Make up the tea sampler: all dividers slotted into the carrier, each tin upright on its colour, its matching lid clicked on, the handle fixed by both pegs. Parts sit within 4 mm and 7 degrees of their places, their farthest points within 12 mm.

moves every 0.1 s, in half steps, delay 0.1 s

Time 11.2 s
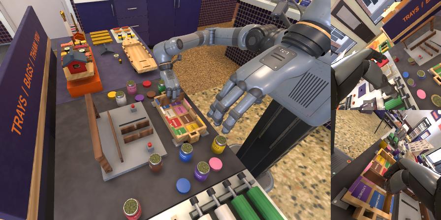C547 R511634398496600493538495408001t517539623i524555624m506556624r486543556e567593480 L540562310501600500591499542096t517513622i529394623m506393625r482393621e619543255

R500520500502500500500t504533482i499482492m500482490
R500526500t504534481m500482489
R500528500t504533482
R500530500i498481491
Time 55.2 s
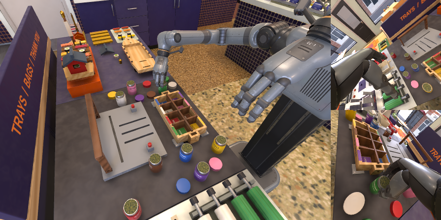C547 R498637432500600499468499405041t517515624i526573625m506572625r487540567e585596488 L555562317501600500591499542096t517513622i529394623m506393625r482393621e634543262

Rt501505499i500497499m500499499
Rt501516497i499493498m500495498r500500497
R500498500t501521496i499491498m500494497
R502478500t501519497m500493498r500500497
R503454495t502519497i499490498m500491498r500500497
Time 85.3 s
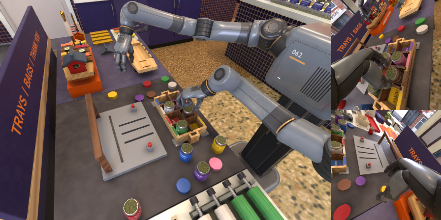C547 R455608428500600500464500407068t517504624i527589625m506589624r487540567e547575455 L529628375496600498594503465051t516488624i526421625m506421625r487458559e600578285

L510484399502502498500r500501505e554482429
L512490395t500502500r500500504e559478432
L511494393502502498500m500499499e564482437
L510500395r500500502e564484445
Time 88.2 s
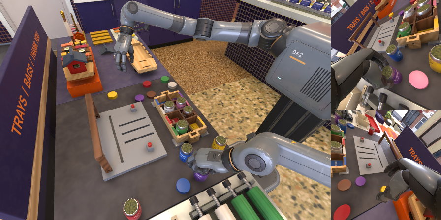C547 R455608428500600500464500407068t517504624i527589625m506589624r487540567e547575455 L536638311500600500592500461043t517484624i526424625m506426624r487460567e635573258

Lt500501500i499506500m500505500
Lt500495499i500502499m500501499
Lt501492499i500502499m500501499r500500498
L500496500t501489499i500502499m500502499
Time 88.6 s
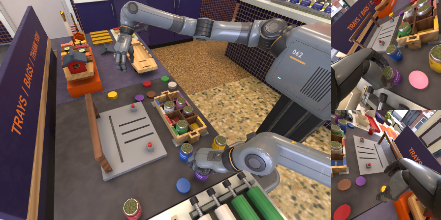C547 R455608428500600500464500407068t517504624i527589625m506589624r487540567e547575455 L536637311500600500592500461040t517483623i526426625m506427624r487460566e635573258

L500474502t501490499i500504500m500504500r500500497
L499448506t501490499i500506499m500505499r500500497
L498422519t501490499m500506499
L494406536t501488498i499507499m500506498r500499498
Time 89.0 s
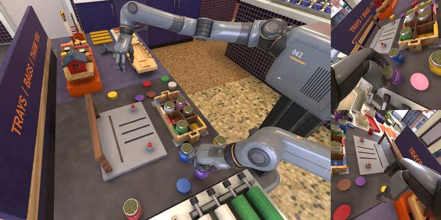C547 R455608428500600500464500407068t517504624i527589625m506589624r487540567e547575455 L535625314500600500592500461039t517482624i526427625m506428624r487460562e635569257

L488410558t501487498i499507499m500507498
L484424577t501485498i499508499r500499498e450468523
L481440590500498500500
L479454599t501483497m500508498
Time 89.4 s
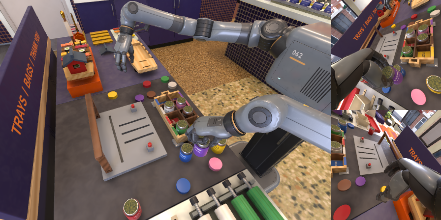C547 R455608428500600500464500407068t517504624i527589625m506589624r487540567e547576455 L532611328500600500592500461038t517482624i526427625m506428624r487458561e625563262

L478466603
L478474605500498500500t502481496i499511498m500510497r500500499
L479480607t502480496m500511497
L479482609t502479496i499512498r500500499e433488566
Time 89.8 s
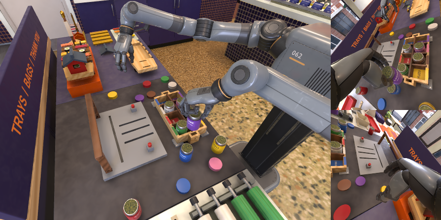C547 R455608428500600500464500407068t517504624i527589625m506589624r487540567e547575455 L527604351501600499593499462038t516482624i526427625m506428625r487458560e609562274

L479484609t502478495m500512496r500500499e438484571
L479484607502498502500t502477495i499512497r500499499
L479486607t502475494i499513497m500513496r500499499
L479486607500498500500
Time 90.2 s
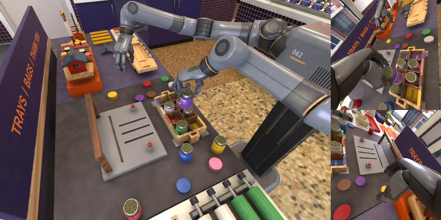C547 R455608428500600500464500407068t517504624i527589625m506589624r487540567e547575455 L521601378501600500593499463037t516482624i526428625m506428625r487458558e596559291

L479494607t503473493i499514497m500514495r500500499
L481506607e467494593
L481524598e476502587
L482542584500498502500e482514584
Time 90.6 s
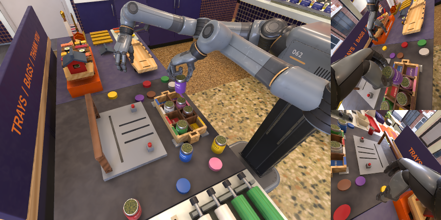C547 R455608428500600500464500407068t517504624i527589625m506589624r487540567e547575455 L517603398501600499593498464037t516481623i526427625m506428625r487458558e588558312

L487562562e489530562
L491570543t504473493r500499499e495534540
L495564522e497532523
L498552509e496524511
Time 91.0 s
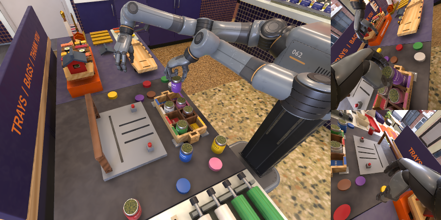C547 R455608428500600500464500407068t517504624i527589625m506589624r487540567e547575455 L515616409501600499594499465037t516481624i526427625m506428625r486457557e586564323

L498532502
L500516500
hold
L502502498
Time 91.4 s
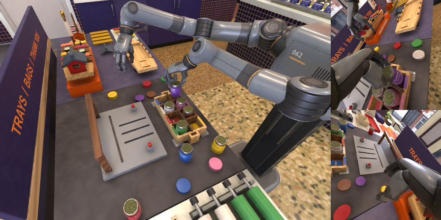C547 R455608428500600500464500407068t517504624i527589625m506589624r487540567e547575455 L515621410501600499594499465037t517481624i526427625m506428625r486457557e586566324

hold
hold
L500498500
hold
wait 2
